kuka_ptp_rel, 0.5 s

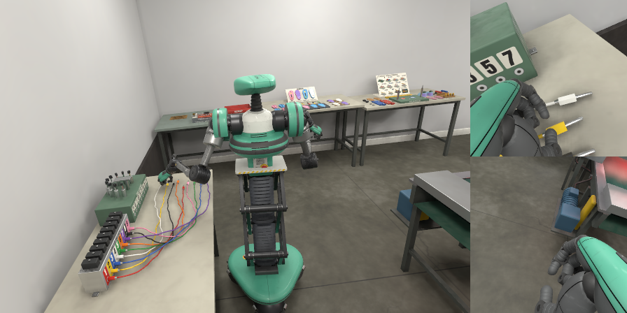R joints 3 15 15 131 -15 -114 79, 376 -406 1034, 32 9 -94, -6 -99 -12, 7, tips 18 31 106, 18 63 108, 6 43 74, -10 40 66, -22 39 60. L joints -32 20 44 102 9 -57 76, 216 649 847, 33 2 -94, 9 -100 1, 6, tips 18 -32 107, 18 -63 107, 6 -44 74, -10 -40 66, -21 -39 60. Torso joints 372. Base. Camera -1492 62 1766, 91 5 -40, 1 -100 -9

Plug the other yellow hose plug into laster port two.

R: PTP_REL {A1 0.07, A2 0.01, A3 -0.08, A4 -0.03, A5 -0.05, A6 -0.05, A7 0.02}
R: GRIP(7.5)
L: PTP_REL {A1 1.93, A2 1.09, A3 -0.87, A4 -5.72, A5 -0.17, A6 3.63, A7 -0.50}
L: GRIP(6.6)
